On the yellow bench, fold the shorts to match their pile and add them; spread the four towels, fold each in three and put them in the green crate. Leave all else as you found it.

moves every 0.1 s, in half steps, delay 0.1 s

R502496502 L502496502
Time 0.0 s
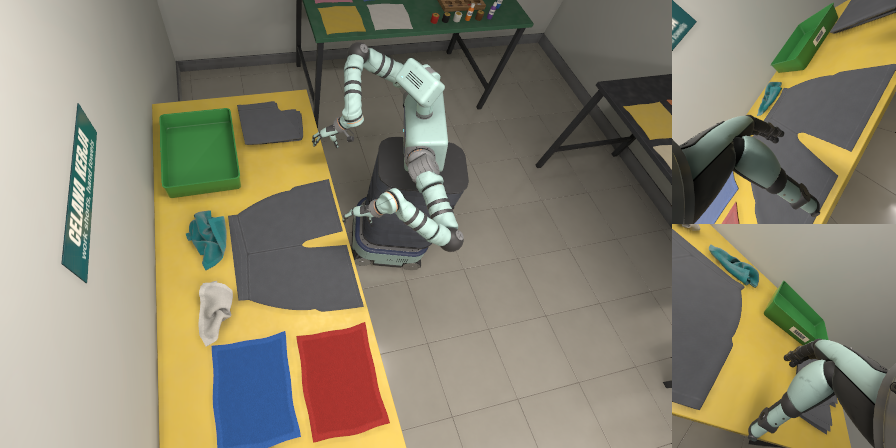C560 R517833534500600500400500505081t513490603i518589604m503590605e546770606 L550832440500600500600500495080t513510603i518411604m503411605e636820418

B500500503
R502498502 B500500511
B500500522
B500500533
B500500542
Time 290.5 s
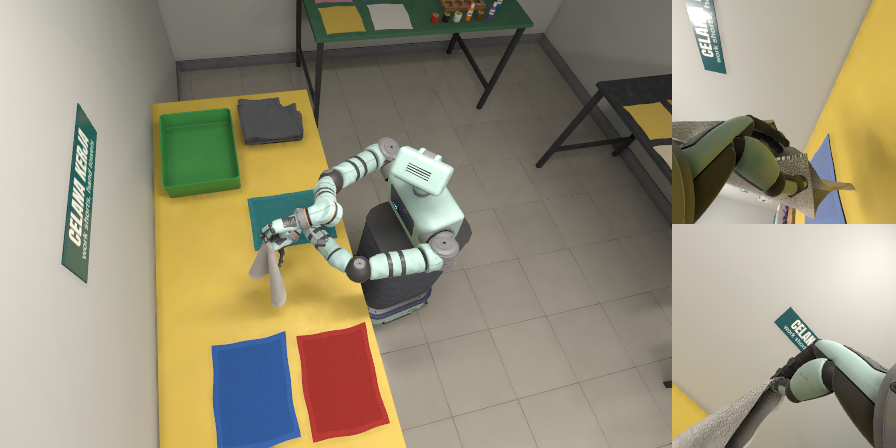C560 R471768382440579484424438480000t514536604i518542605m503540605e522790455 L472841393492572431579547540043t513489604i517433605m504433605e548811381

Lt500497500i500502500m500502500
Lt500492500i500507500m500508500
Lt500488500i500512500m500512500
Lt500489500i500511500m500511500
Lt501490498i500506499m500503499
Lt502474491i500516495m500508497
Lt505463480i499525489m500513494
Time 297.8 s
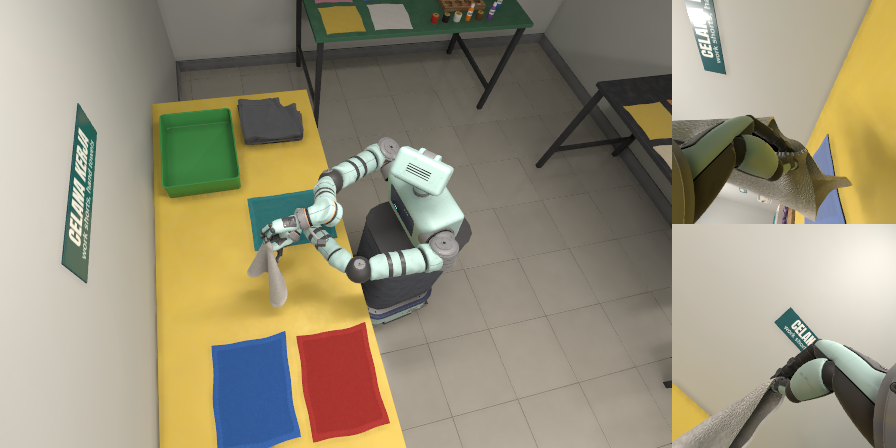C560 R471768382440579483424438479000t514536604i518542605m503540605e521791456 L473841394491573432580546539000t514466604i518454605m504459603e548811380

R509496503500484500500 L543484529507518493500
R508498501500482498500 L547482529509520492500e510490466
R506498501500482500500 L549480524509522492500e514486461
R508498501500482500500 L550478520507522493500
R508500501500482500500 L551480516507522493500
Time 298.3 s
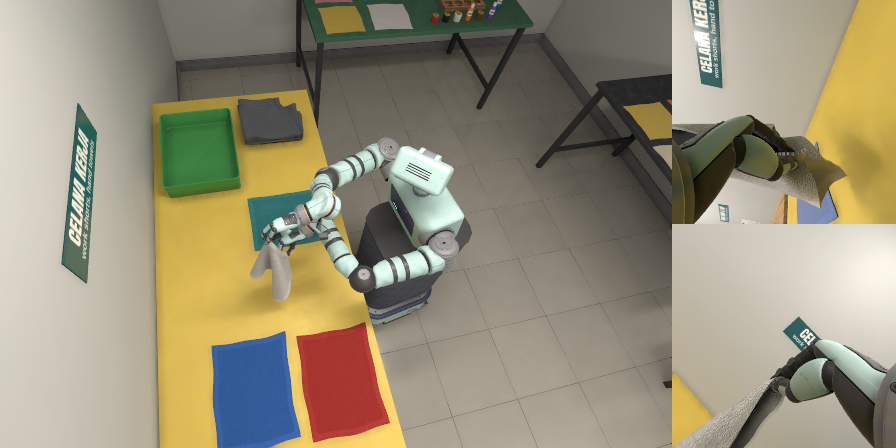C560 R473768382444579474428438468000t514536604i518542605m503540605e517793460 L483838401484578439588539526000t514466604i518454605m504459603e551810371

R508500499500482500500 L553480511509522492500
R508498499500482500500 L554478509509520490500
R508498499500482500500 L553478503509520490500
R508500499498482500500 L551478500509520490500
R508504497496480503500 L548478496508520488500
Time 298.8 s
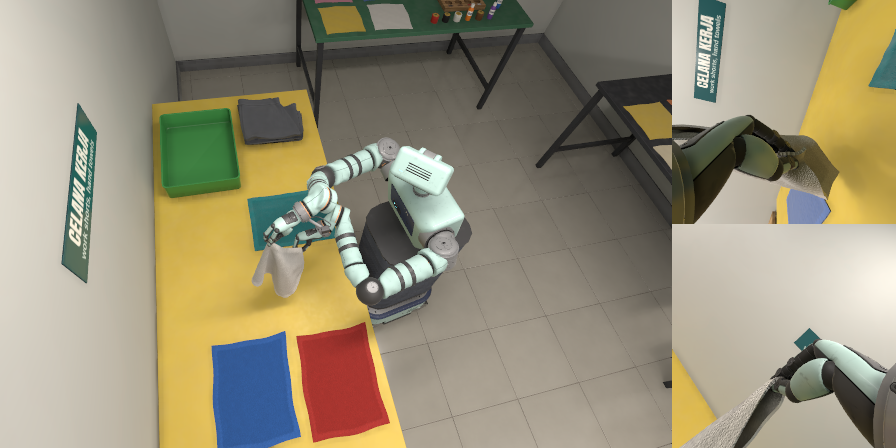C560 R474769381449579466435438456000t513536604i518541605m503540605e514796463 L497833404477584450594531510000t515466604i518454605m504459603e557807359

R505506493497480505500 L548478494510520488500
R505506491496480503500 L547476492510520488500
R508510488494480503500e489514516 L549476490508520488500
R508512485495480505500 L551476487508520488500
R506514485495480505500 L553476487510520488500
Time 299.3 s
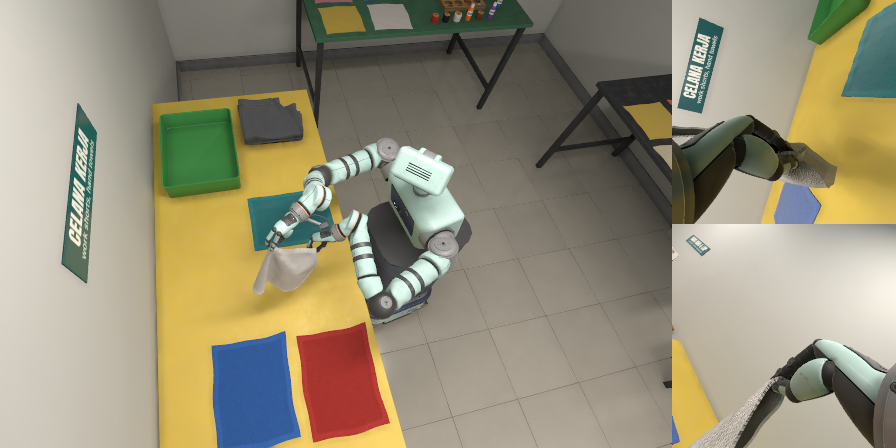C560 R476771378454576454446435447000t513536604i518541605m503540605e511801467 L510828402477590462597522493000t515466604i518454605m504460603e566805347

R505516483494480503500 L552476485510518488500
R505518481496480503500 L550474483510518488500
R507518481496480503500 L548474484510520488500
R507518481494480503500 L546476482510520488500
R505520483495480505500i495471481 L544478482510520488500
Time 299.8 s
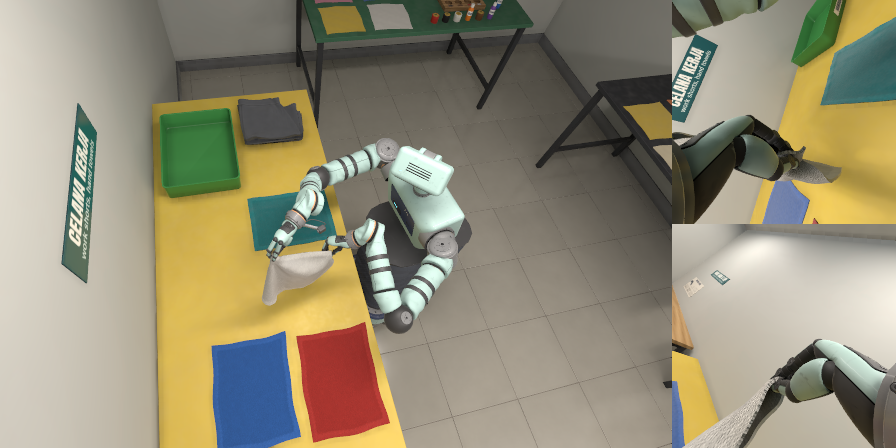C560 R477776372461572443459431441000t513536604i518541605m503540605e510805469 L524822398481595475596513476000t515466604i518454605m504460603e579803336

R505522483495480505500 L542476483508520488500
R505526481494480503500 L541476479508520488500
R505530479492480503500 L544476472508518488500t504460473
R507534479492482501500 L543476468507516491500e557508476
R507536479492482501500 L541476465505516491500e552510481
